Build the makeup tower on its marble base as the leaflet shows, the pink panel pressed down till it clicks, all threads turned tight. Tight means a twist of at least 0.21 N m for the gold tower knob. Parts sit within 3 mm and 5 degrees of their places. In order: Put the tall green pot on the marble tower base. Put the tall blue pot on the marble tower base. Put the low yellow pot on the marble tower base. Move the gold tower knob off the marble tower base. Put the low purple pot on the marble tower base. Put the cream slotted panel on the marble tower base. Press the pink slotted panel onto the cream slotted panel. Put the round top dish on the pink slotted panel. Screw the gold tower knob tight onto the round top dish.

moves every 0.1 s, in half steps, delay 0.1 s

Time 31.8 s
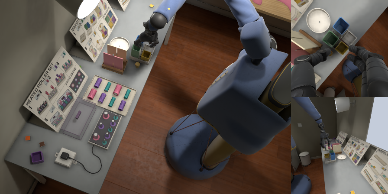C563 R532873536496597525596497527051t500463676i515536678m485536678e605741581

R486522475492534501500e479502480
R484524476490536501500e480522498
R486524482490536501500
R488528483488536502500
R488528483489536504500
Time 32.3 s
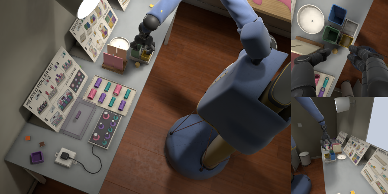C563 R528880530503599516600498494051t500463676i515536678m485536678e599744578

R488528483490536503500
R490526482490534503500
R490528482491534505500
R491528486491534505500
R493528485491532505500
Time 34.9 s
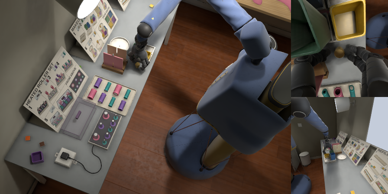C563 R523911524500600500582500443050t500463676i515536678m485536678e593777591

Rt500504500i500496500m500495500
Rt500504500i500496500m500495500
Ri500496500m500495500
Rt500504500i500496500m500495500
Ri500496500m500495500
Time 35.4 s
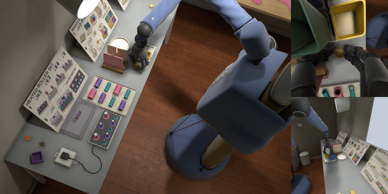C563 R523911524500600500582500443036t500469676i515529678m485527678e593777591

Rt500504500i500496500m500495500
Rt500504501i500496501m500495500
Ri500496501m500495500
Rt500499500i500495500m500499500
Ri500494500
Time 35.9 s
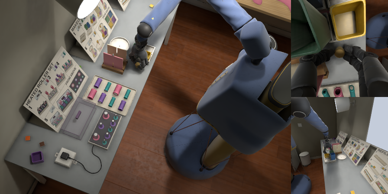C563 R523911524500600500582500443026t500474677i515523678m485521678e593777591

Ri500494500
Ri500494500
Rt500501500i500499500m500499500
Rt500508498i500496498m500494498
Rt500511497i500493497m500492498
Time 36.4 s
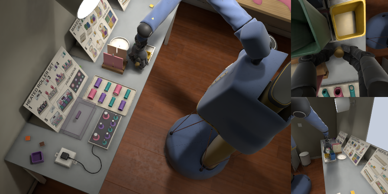C563 R523911524500600500582500443025t500472677i515517679m485521678e593777591

R501496496t500511496m500492497
R500482481502494499500t500512496i500491496m500491497e491486486
R498472467502488499500t500514495i500489495m500489496e486476475
R497476459500478500500
R498488456500470500500i500489496m500489496
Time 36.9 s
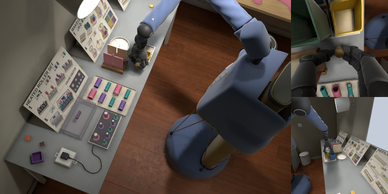C563 R523908521500600500585500447021t500475676i515517678m485519678e591773588

R498494456500466500500
R498498456500464500500
R498502456500464500500t500515495i500488496m500488496
R499506458500466500500t500517494i500486495m500486495
R500516468500474500500t500519493i500485494m500485494e483502480
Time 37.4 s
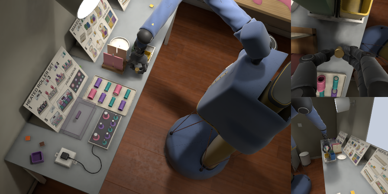C563 R522907510500600500597500476021t500475676i515517678m485519678e586771581

R500522479498484501500t500517494i500486495m500487495
R499514490t500519493i500485494m500485495
R501504496t500518494i500486495m500486495
Rt500514495i500489496m500489496
hold
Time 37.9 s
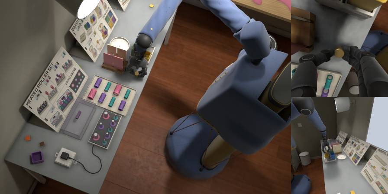C563 R522911505500600500599500489020t500475676i515517678m485519678e583772577

R499498498502500499500t500510497i500491497m500492497
Rt500504499i500497499m500497499
R499496498t500499500i500501500m500501500
R501494497t500498500i500502500m500502500
R501494497t500497500i500503500m500503500
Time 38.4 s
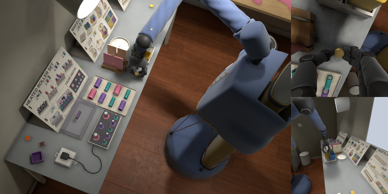C563 R522911505500600500599500489023t500474676i515518678m485520678e583772577

R501494497t500496500i500504500m500504500
R499492498t500490500i500514500m500512500
R499484498t500492500
R501476497t500497500
R501466497
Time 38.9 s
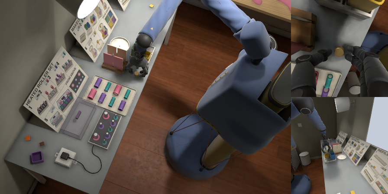C563 R522909505500600500599500489043t500464677i515530678m485530678e583771577

R501456497
R499440498
R499426498e521454500
R499416498e524446496
R499414498e526448496
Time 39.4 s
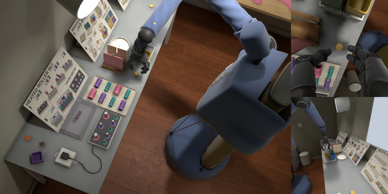C563 R522896505500600500599500489046t500465677i515533678m485533678e588762577

R501430496
R501452496
R499474498
R499490498
hold
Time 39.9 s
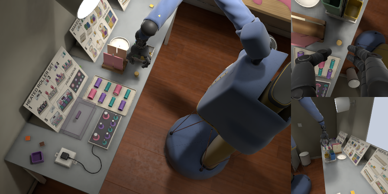C563 R522880505500600500599500489046t500465677i515533678m485533678e593752576

hold
B500501503
B500505513
B499510526
B499514539
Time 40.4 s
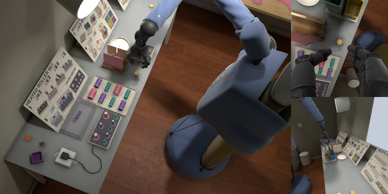C563 R521880503500600500600500490046t500465677i515533678m485533678e590752574

B499518551
B498522562
B498525569
B498527574
B497528576
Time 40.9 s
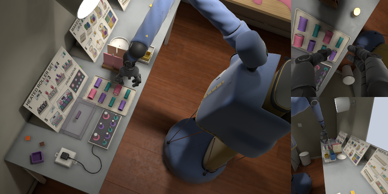C563 R506880463500600500599500510046t500465677i515533678m485533678e560752547

B497527574
B498526570
B498524564
B498520555
B499515543
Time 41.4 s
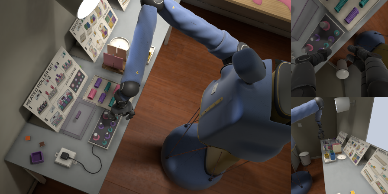C563 R499880407500600501593500536046t500465677i515533678m485533678e529752503

B499511530
B500506516
hold
hold
hold
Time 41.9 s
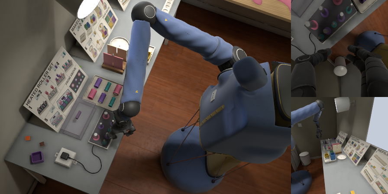C563 R500880386500600501589500545046t500465677i515533678m485533678e521752485

hold
hold
E497500
E480498
E450495
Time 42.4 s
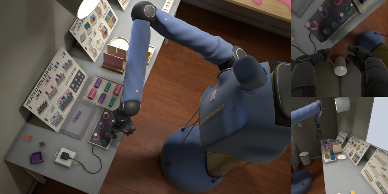C563 R500880387500600500589500545046t500465677i515533678m485533678e521752485

E416492
E387489
E372488
E374488
E392490
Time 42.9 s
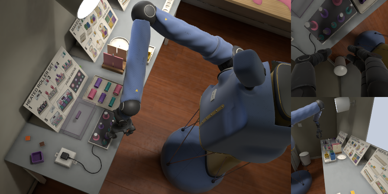C563 R500880387500600500589500545046t500465677i515533678m485533678e521752485

E424493
hold
hold
hold
hold
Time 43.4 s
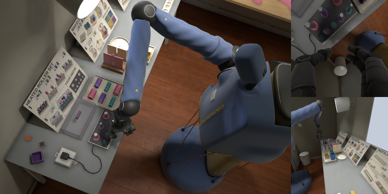C563 R500880387500600500589500545046t500465677i515533678m485533678e521752485

hold
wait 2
R474498493501498502500t500508500i500491500m500492500
R442496488503492501500t500512500i500488500m500488500
R419496482507482503500t500512500i500488500m500488500
R410494480509474506500t500503499i500497499m500498499
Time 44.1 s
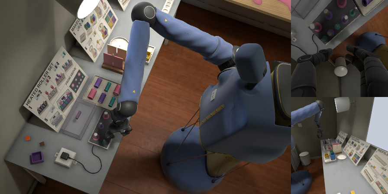C563 R494880386500600501588499547033t500471677i515527678m485527678e520752482

R410492480511470510500t500509497i500492498m500493498e507484424
R411492482511466510500t500502499i500498499m500498499e509484422
R411492482510466512500t500508498i500493498m500493499e509490427
R412492483509466513500t500512496i500490497m500491497
R412492483509466513500t500512496i500490497m500490497
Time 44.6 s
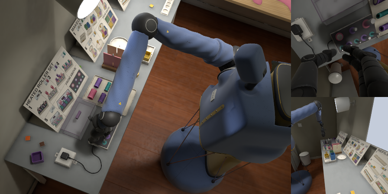C563 R470879382493599509572499569015t500481675i515518677m485519677e522749463

R412494483509466513500t500494503i500505502m500504502
R411496482507464514500t500489505e495520456
R411496482505464516500e485536474
R412496486505466516500e478550488
R414500485505466516500e480550487
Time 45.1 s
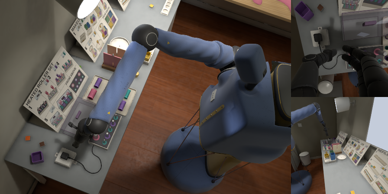C563 R445878378479597512546499589015t500480676i515518677m485519678e522752451

R414500485504466517500e478550493
R414502485504466517500e481546493
R412506486501464516500e478550500
R414510485501464516500e479554504
R413514488499466517500e482550505
